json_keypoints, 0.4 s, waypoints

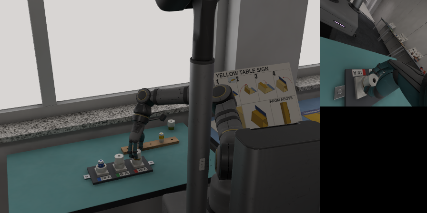R 434 215 60, 0 -1 -100, -75 66 0, 27, tips 13 20 104, 20 60 105, 5 60 105. Base. Camera -775 436 792, 89 -23 -40, -25 -97 -1
{"arm": {"points": [434.2, 215.9, 180.1, 451.8, 199.6, 60.2, 416.7, 230.8, 60.0], "thumb": [13.1, 20.4, 104.1], "index": [20.4, 59.6, 104.8], "middle": [5.3, 60.4, 104.9]}, "base": [0.0, 0.0, 0.000]}

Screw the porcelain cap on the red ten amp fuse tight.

{"arm": {"points": [435.0, 214.9, 180.6, 430.6, 199.4, 60.6, 438.4, 230.7, 60.6], "thumb": [13.2, 33.2, 100.7], "index": [18.9, 55.3, 104.2], "middle": [5.2, 55.1, 103.5]}, "base": [0.8, 0.5, 0.000]}
